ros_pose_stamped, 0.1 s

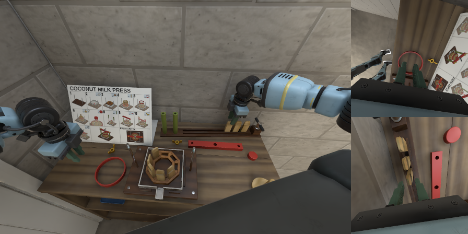R 529 -437 116, 6 -2 -100, -96 27 -6, 30. L 479 252 172, -1 2 -100, 94 -35 -1, 18. Base. Head -16 45. Camera 145 -22 617, 68 -19 -71, -27 -96 0
right_pose: {position: {x: 0.5293, y: -0.4372, z: 0.1158}, orientation: {x: -0.604, y: 0.796, z: -0.026, w: 0.019}}
right_gripper: {position: 0.0297}
left_pose: {position: {x: 0.4786, y: 0.2523, z: 0.1721}, orientation: {x: -0.821, y: -0.571, z: -0.002, w: 0.011}}
left_gripper: {position: 0.0176}
base: {forward: 0.0000, left: 0.0000, turn_left: 0.000}
head: {pan: -0.278, tilt: 0.785}

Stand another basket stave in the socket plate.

right_pose: {position: {x: 0.5279, y: -0.4378, z: 0.1097}, orientation: {x: -0.601, y: 0.799, z: -0.029, w: 0.022}}
left_pose: {position: {x: 0.4787, y: 0.2523, z: 0.1718}, orientation: {x: -0.821, y: -0.570, z: -0.002, w: 0.011}}
